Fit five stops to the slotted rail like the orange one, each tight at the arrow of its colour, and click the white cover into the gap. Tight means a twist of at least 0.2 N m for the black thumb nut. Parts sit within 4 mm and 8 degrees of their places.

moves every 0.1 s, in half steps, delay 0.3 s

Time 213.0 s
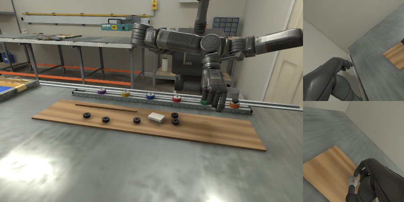C525 R555569389500600500498500400014t518526607i517566608m506545563r490542556l478542551e486514455 L640501396499600500520500598096t515512623i521394624m504394625r487393622l472396602e682509459

R496502601
R497506589
R497516560
R498524532
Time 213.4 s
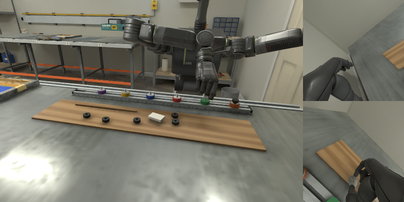C525 R555569410500600499498499400014t518526607i517566608m506545563r490542556l478542551e478511459 L640501396499600500520500598096t515512623i521394624m504394625r487393622l472396602e682509459

R499518512
hold
hold
R498498502
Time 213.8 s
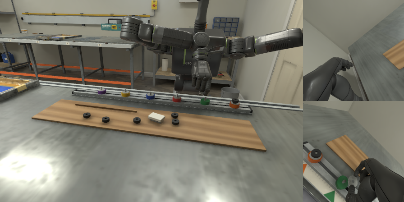C525 R554572421500600499498499400014t518526607i517566608m506545563r490542556l478542551e477512460 L640501396499600500520500598096t515512623i521394624m504394625r487393622l472396602e682509459

hold
R500500502t499506497i502491496r500501500
R506500502
R510502503
R510502503
